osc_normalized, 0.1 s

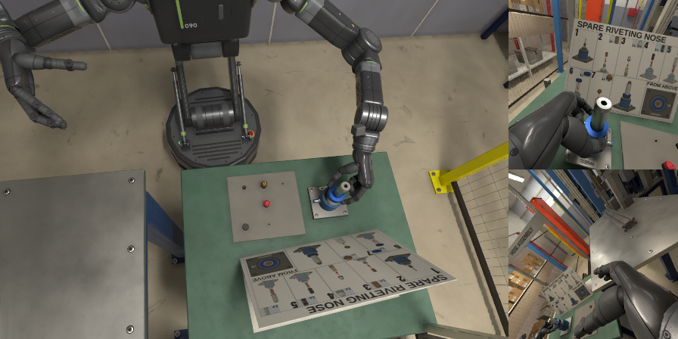R 431 -284 386, 35 91 -24, 91 -39 -13, 96, tips 15 -12 123, 21 106 124, 4 106 125, -13 107 122, -28 104 102. L 637 302 95, 31 -63 -71, -90 -43 -1, 29, tips 16 -16 124, 15 -74 125, 7 -45 62, -10 -43 56, -22 -42 51. Base. Camera 825 -33 911, -33 13 -93, 17 98 7

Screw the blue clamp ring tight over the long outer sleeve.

[0.000, 0.000, 0.000, 0.000, 0.000, 0.000, -1.00, 0.000, 0.000, 0.000, 0.000, 0.000, 0.000, 0.000, 0.000, 0.000, 0.000, 0.000, 0.000, 0.000, 0.000, 0.000, 0.006, 0.000, -0.001, 0.000, 0.000, 0.000, 0.36, 0.002, 0.009, 0.000, 0.000, 0.000, 0.000, 0.000, 0.000, 0.000, 0.000, 0.000, 0.000, 0.000, 0.000, 0.000, 0.000, 0.000, 0.000]
